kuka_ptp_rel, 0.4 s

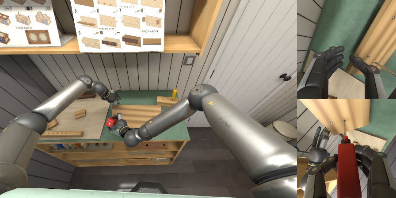R joints 82 -5 -133 97 17 -56 -33, 492 239 1043, 65 63 -41, -69 28 -66, 35, tips 0 -26 144, 23 28 146, 0 26 146, -23 25 146. L joints 55 42 -54 75 -65 -24 126, 683 268 1012, 38 -20 -90, -87 -42 -27, 13, tips 0 16 145, 23 -15 146, 0 -15 146, -23 -15 146. Torso joints 915. Base. Head 2 47. Camera 132 4 1642, 68 3 -73, 4 -100 0

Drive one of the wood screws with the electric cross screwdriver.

R: PTP_REL {A1 -0.07, A2 -0.02, A3 -0.06, A4 -0.19, A5 0.05, A6 0.13, A7 -0.01}
R: GRIP(20.5)
L: GRIP(24.9)
L: SET_thumb({thumb_x 0.0, thumb_y -1.8, thumb_z -1.4})
